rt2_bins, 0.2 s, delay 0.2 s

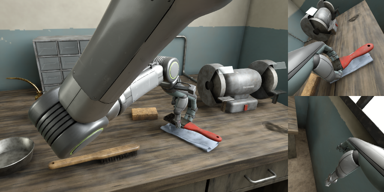R 567 -452 273, 0 0 -100, 100 0 0, 114, tips 18 -13 147, 25 124 148, 5 125 149, -15 125 145, -33 123 122. L 473 452 56, -1 1 -100, -96 28 1, 46, tips 18 -24 148, 28 -88 149, 8 -88 149, -12 -51 66, -26 -50 60. Camera -170 280 435, 81 43 -40, 47 -88 1

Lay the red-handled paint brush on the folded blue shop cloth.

0 128 128 128 128 128 128 0 128 128 128 128 128 128 128 128 128 128 128 128 128 128 128 129 128 117 128 128 128 186 128 128 128 128 128 128 128 128 128 128 128 128 128 128 128
